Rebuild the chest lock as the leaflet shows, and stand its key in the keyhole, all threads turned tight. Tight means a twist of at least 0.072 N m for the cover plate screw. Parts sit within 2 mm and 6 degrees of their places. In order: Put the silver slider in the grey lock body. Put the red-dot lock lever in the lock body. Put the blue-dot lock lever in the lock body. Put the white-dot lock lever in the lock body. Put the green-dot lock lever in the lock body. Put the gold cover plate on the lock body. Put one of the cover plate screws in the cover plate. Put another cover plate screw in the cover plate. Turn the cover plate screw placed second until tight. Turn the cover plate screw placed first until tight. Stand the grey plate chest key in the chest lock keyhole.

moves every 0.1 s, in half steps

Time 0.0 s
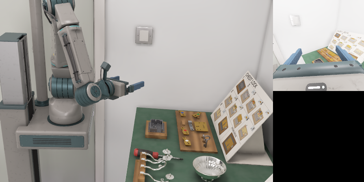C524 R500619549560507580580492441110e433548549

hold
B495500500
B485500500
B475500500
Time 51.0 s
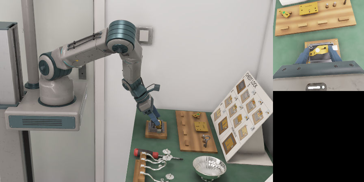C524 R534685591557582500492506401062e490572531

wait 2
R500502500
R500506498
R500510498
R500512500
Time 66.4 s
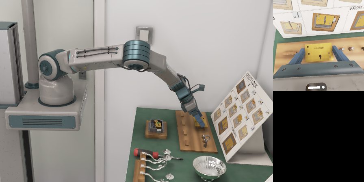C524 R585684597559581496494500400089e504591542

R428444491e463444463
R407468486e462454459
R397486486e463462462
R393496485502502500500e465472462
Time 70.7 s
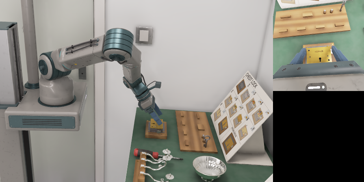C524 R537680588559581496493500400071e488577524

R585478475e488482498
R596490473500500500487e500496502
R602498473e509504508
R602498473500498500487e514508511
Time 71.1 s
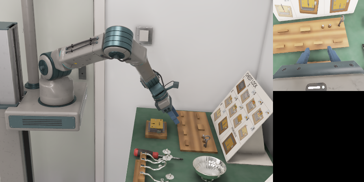C524 R554678583558581496492500400057e487576525

R600500470e516512512
R598500472500498498487e519516514
R596506473e524522520
R591510476498500500492e527528518
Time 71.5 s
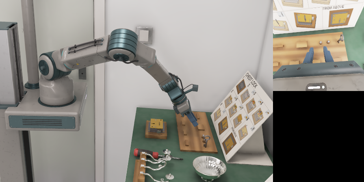C524 R577679577559581497494500400023e491578528

R572522478e528538514
R550532484500500500497e523538509
R526532491
R511524498
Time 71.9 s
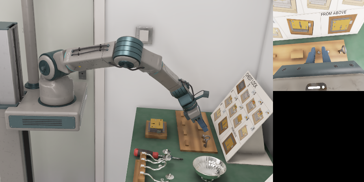C524 R587685574558581496494500400020e496585531

R500514500
hold
hold
hold
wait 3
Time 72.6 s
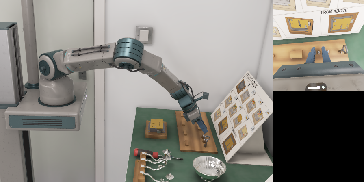C524 R586686574559581496494500400020e497587531

R502512500
R502524500
R502528500
R500522500
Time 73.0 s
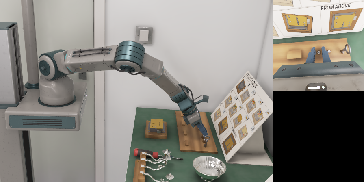C524 R587690574559581496494500400020e498590531

R500512500
hold
hold
R500500500500500500480
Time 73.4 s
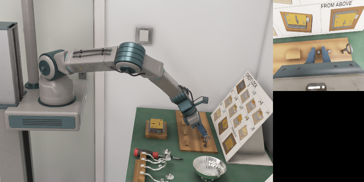C524 R587691574559581496494500400020e498591531

hold
hold
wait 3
R500482500
R498464502e490474498
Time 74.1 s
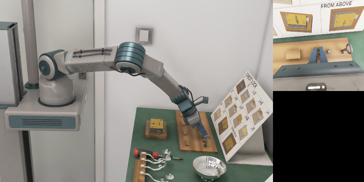C524 R587690574559581496494500400008e498590531

R484440507e480454496
R468430516e474442497
R443438527e472440498
R422462539e474452497
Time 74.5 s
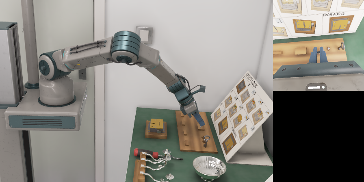C524 R581678577559581496494500400008e493579530

R408484546e480468496
R404494547500502500500e486478497
R404500547e492484500
R404502547e497488505
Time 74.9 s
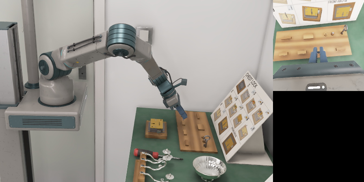C524 R561676587559581496493500400008e490574530

R406504548e502492509
R410506546e508498512
R427512538e513510515
R443520529
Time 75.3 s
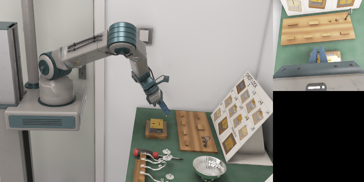C524 R543677595559580496493500400008e491574532

R468524516
R489524506
R498516502
hold
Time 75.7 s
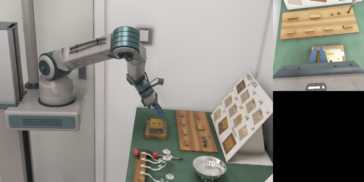C524 R539681597559581495493500400008e494577533

R500500500
hold
hold
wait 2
R500502500
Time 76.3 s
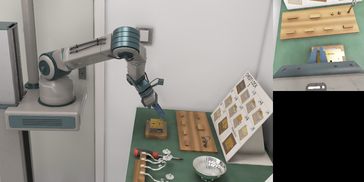C524 R539681597559581496493500400008e494577533

R498506500500502500500
R498510500
R500510500
R500508500
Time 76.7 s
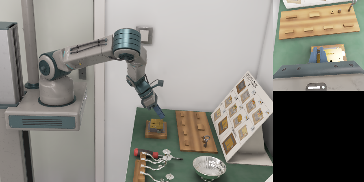C524 R539683597559581495492500400008e495579533

R500506500
R500506500
R500506500
R500504500
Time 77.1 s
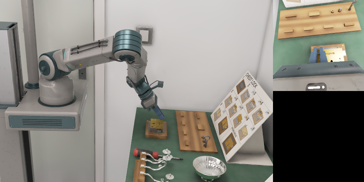C524 R539684597559581495492500400008e495580533

hold
hold
R500502500
R500504500
R500504500
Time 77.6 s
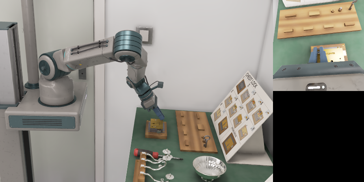C524 R539685597559581495492500400008e496581533

R500502500500500500510
R500500500500500500507
hold
hold
hold
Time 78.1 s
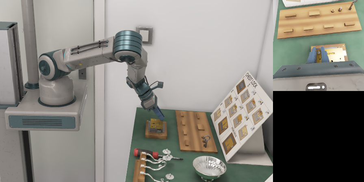C524 R539685597559581495492500400015e496581533

hold
R500484498
R505468495e483474492
R529460480e473466482
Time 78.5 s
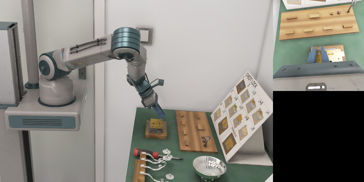C524 R540681597559581495492500400015e494578533

R555468463502500500503
R577480447500500500500
R584494442
R588500441500498500500e490506481
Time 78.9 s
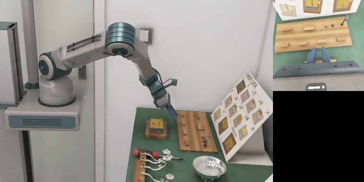C524 R556678587559581495492500400018e490574530

R589502439e495514483
R587502437e499514487
R586502441e505512495
R584506442e510518500
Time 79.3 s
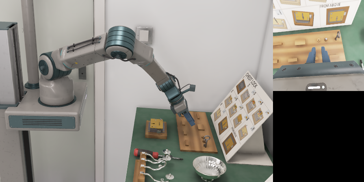C524 R574678574559581496493500400018e489576527

R581512446500498500503e514524501
R564524456
R545532469
R522532484
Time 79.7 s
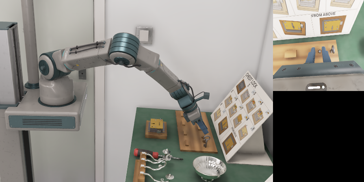C524 R586683566558581497494500400021e493582528

R508526493
R500514498
hold
hold
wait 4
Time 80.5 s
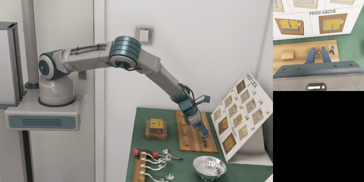C524 R586686565558581497494500400021e494585528

R502512500
R502524500
R502530500
R500522500498500498500
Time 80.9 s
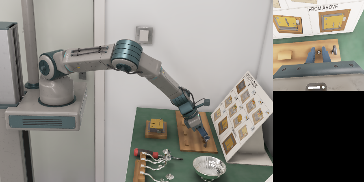C524 R586690566559581497494500400021e495588528

hold
R500504500500500500500
hold
R500500500500500500479
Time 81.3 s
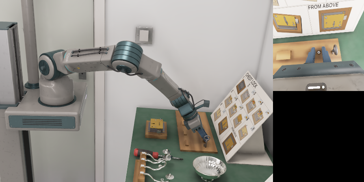C524 R586691566559581496494500400021e496589527

hold
hold
hold
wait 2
R500480500e495490497
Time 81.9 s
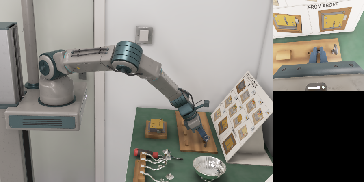C524 R586691566559581496494500400008e495589527

R496458501
R478434506
R454426513
R426442519e458436487
